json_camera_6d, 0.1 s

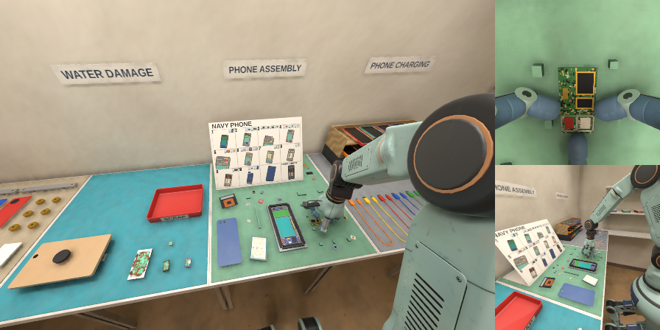R 287 221 638, 0 77 64, 44 -57 69, 33, tips 0 -25 132, 21 13 132, -20 12 132. Base. Camera 576, 0 -77 -64
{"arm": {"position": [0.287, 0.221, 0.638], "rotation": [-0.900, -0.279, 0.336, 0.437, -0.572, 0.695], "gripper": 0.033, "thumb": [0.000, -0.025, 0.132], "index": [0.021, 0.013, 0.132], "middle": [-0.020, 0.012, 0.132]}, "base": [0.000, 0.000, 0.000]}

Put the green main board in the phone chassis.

{"arm": {"position": [0.287, 0.221, 0.638], "rotation": [-0.900, -0.279, 0.336, 0.437, -0.571, 0.695], "gripper": 0.017, "thumb": [0.000, -0.021, 0.130], "index": [0.017, 0.009, 0.130], "middle": [-0.017, 0.010, 0.130]}, "base": [0.000, 0.000, 0.000]}
